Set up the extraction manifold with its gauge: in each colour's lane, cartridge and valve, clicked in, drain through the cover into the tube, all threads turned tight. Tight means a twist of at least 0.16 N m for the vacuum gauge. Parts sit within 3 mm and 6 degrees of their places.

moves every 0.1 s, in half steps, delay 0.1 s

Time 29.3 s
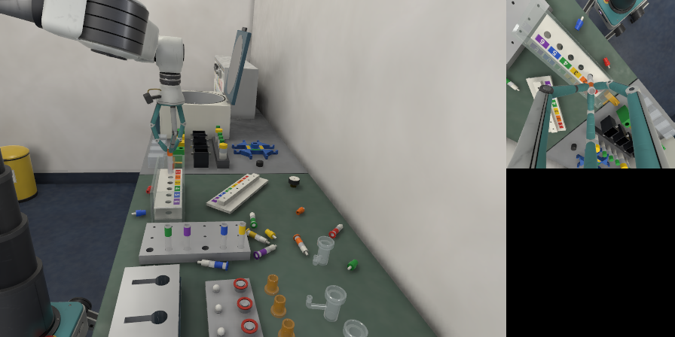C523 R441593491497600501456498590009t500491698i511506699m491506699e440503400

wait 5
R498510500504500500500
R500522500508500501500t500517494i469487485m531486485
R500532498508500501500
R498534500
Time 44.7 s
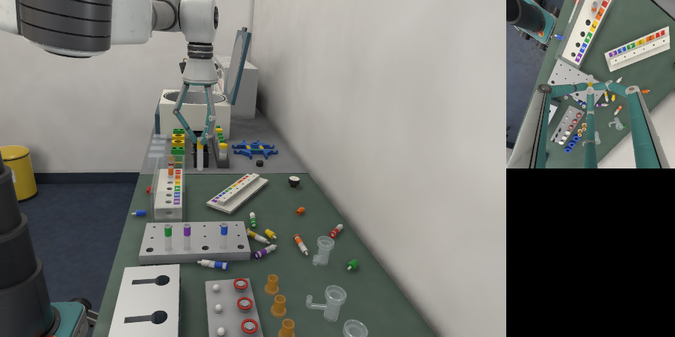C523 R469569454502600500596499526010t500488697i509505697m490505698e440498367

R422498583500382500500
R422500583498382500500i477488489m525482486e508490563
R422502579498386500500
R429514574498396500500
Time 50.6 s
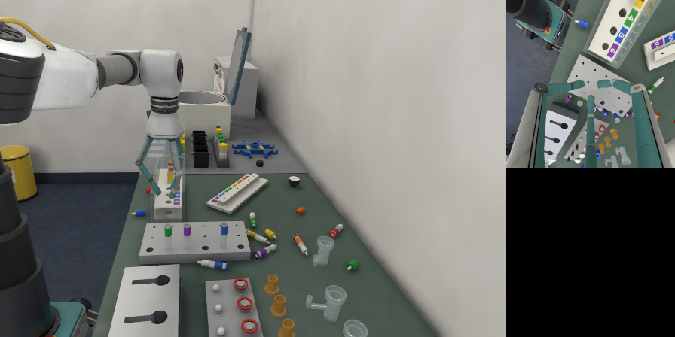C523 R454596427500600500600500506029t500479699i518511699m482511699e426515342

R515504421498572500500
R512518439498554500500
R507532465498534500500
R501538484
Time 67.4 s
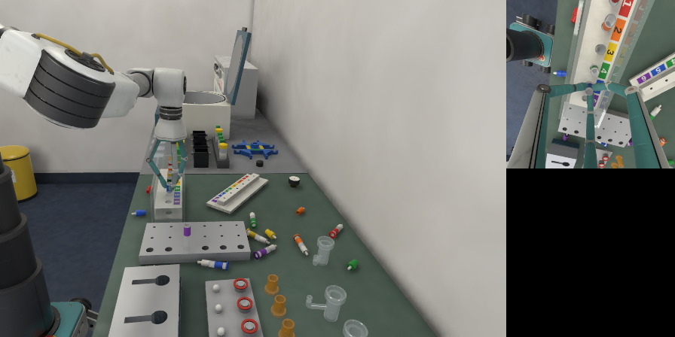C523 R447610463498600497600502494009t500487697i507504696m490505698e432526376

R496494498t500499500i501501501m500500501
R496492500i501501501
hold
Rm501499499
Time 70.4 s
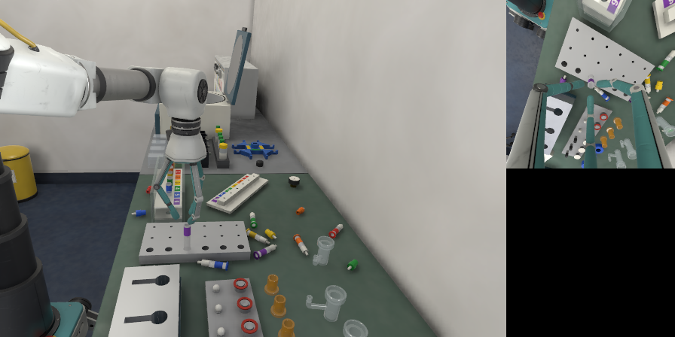C523 R468602413500600500599500511030t500479699i518510699m481510699e423513335

R498498502
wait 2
R498514502500498500500
R498528502
R498540502
R498538502
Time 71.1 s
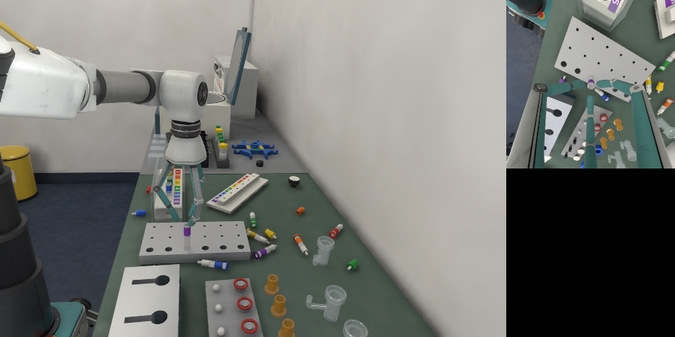C523 R468605413500600500599500511030t500479699i518510699m481510699e423514336

R500526502
hold
hold
Rt500502500i498499500m502499500
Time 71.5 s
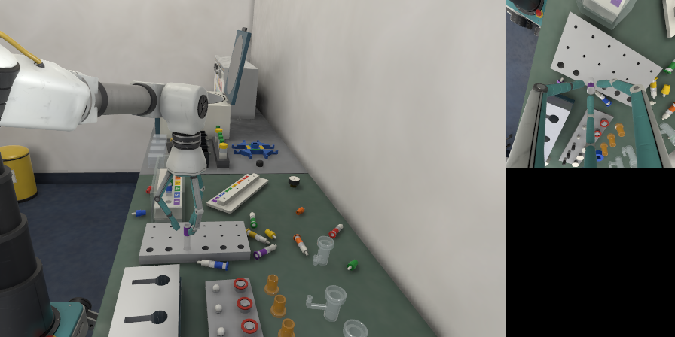C523 R469610413500600500599500512030t500479699i518510699m481510699e422516337

Rt500508500i493496500m507496500
Rt500511500i491495500m510495500
Rt500503499i496498499m504498499
Rt500510497i487493495m513493495
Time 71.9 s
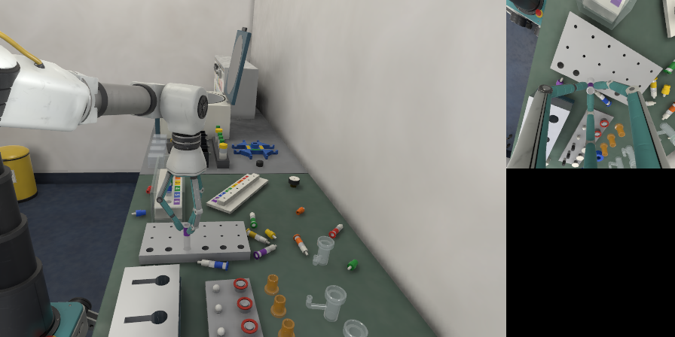C523 R469610413500600500599500512014t500487699i511507700m488507700e422516337

Rt500517493i477487489m523487489
Rt500522491i472484486m528484486
Rt500520492
Rt500518493
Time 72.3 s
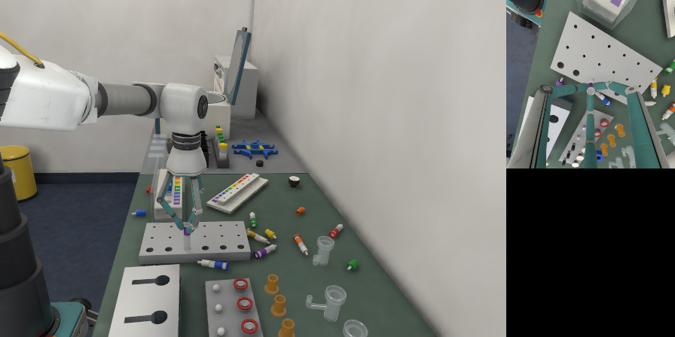C523 R469610413500600500599500512010t500490698i510506698m489506698e422516337

Rm528485487
hold
hold
R496476502
R496452502
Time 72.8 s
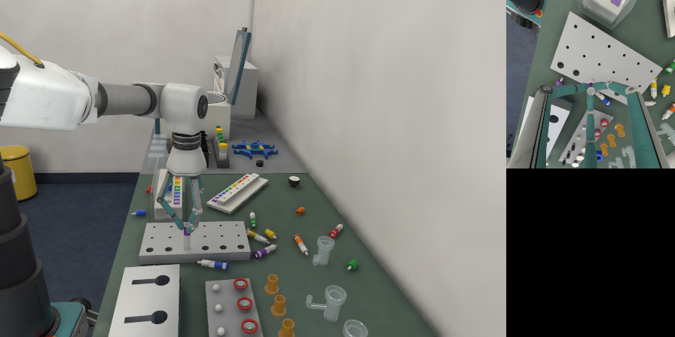C523 R469610413500600500599500512009t500490697i510505698m490506698e422516337

R498420504498498500500
R497402506500494500500i472486486
R495396512500482500500e511450491
R488406519500466502500m529486486e512452495
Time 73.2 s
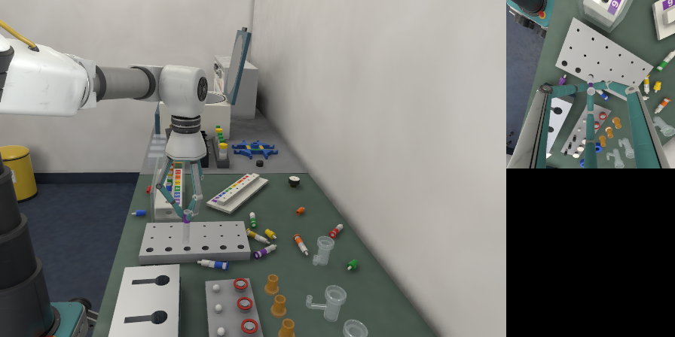C523 R468599414500600500599500513009t500490697i510505698m489506698e423512335

R481428530500446502500e517460508
R476452540500428502500
R473470550500410500500
R471478556500398500500
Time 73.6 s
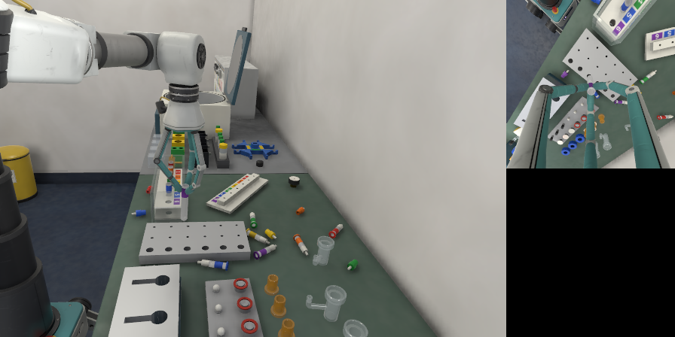C523 R466586418500600500592500540009t500490697i510506698m490506698e426505336

R468482559500392500500
R468484559500388500500e523484534
R468484559502388500500e523482536
R468484559502388500500e521482534
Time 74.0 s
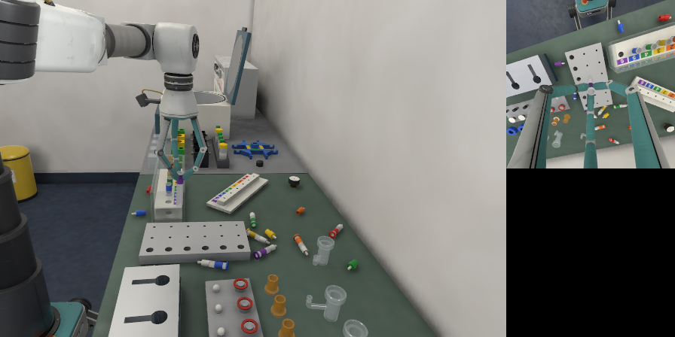C523 R462583426500600500558500582009t500490697i510506698m490506698e430503342

R468484559502388500500e521484538
R468486559502388500500
R468484559502388500500i471486486m529487486
R468484559502388500500
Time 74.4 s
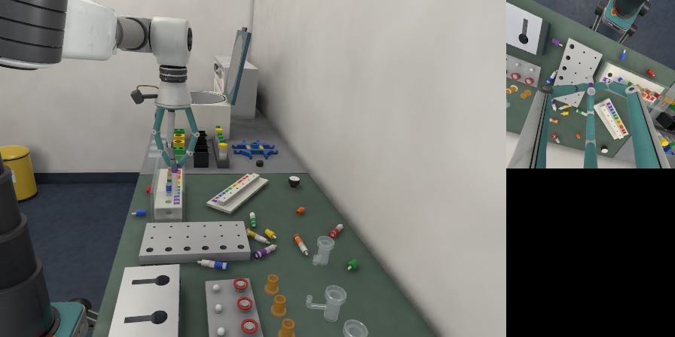C523 R457581436499600501494499600009t500490697i510506698m490506698e434500349

R469486555502392500500
R471492554502400500500
R476506546502416500500
R481524536502432498500e508504527
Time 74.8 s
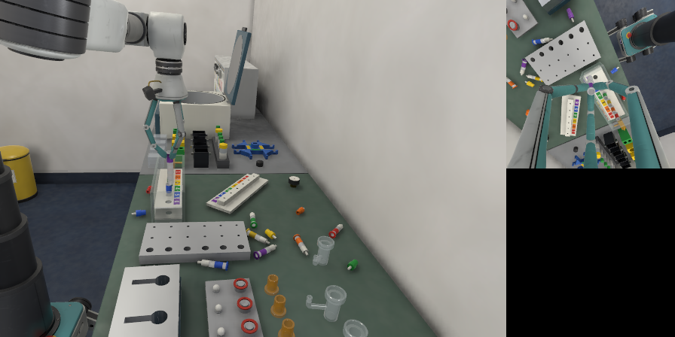C523 R451578447498600501428498570010t500490697i510506698m490506698e437498357

R486548525502454498500
R489564515502470498500
R493566507500486500500
R496556504
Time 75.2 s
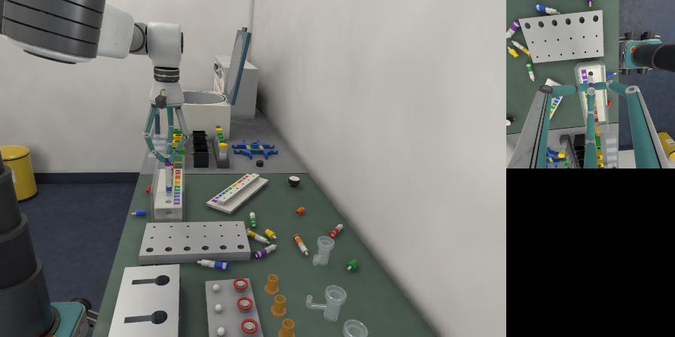C523 R449585452498600501409498542010t500490697i510506698m490506698e438501361

R498534502t500517494i470487486m530487486
hold
hold
hold
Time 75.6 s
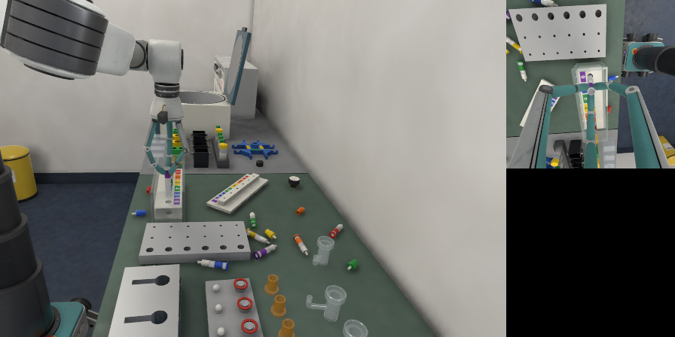C523 R448593452498600501408498540010t500490697i510506698m490507698e437505362

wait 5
R498508502t500519492i466485483m534485483
R498518502t500520492i465484482m535484482
R498526502
R498528502
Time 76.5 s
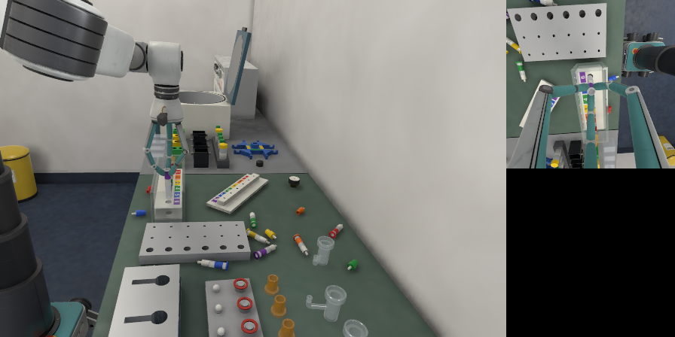C523 R448594452498600501409498540009t500491697i509506698m490507698e437506362

R498532502
R498536502
R498544500i466485483m534485483
R498552500
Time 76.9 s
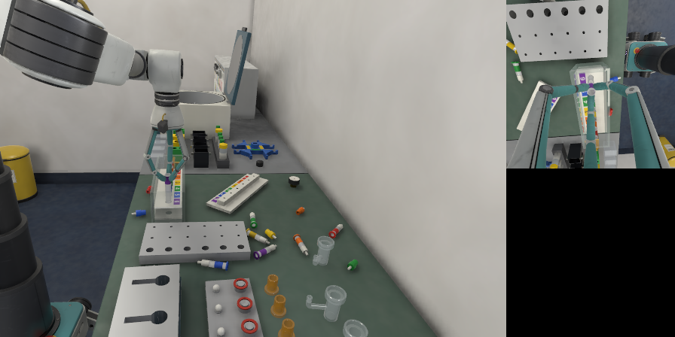C523 R448599453498600502409498540009t500491697i509507698m490507698e437508363

R498554500
R496556498
R496554498
R496550498
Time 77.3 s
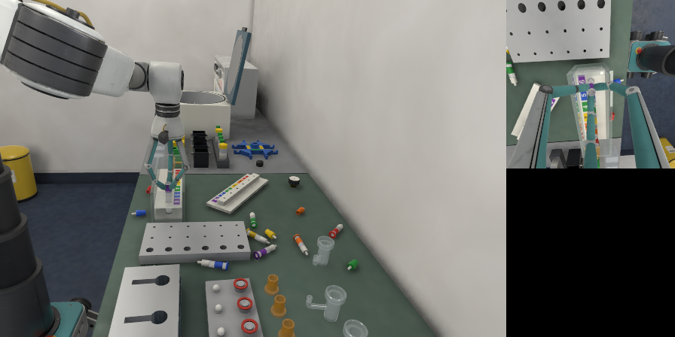C523 R449605453498600502408498540009t500492697i509507698m489507698e436512364

R496538500t500518494i466484483m536486483
R496522500t500513495i474488488m528490488
R494506499t500505499i491496497m510496497
R494496499t500500499i500501500m499500500
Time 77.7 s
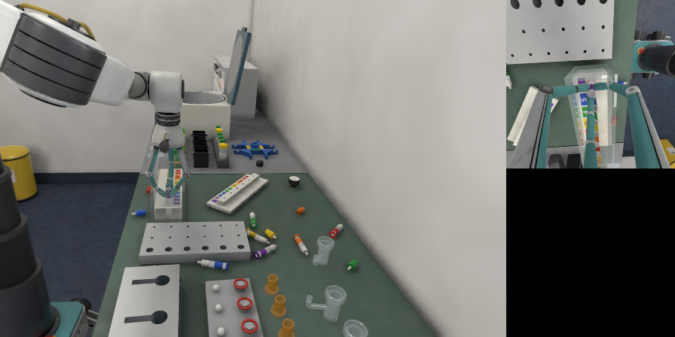C523 R449611453498600502408498540009t500492697i509507698m489506698e435515365

R494494499t500499500i501501500m499501500
Rt500499500i501501500m499501500
hold
hold
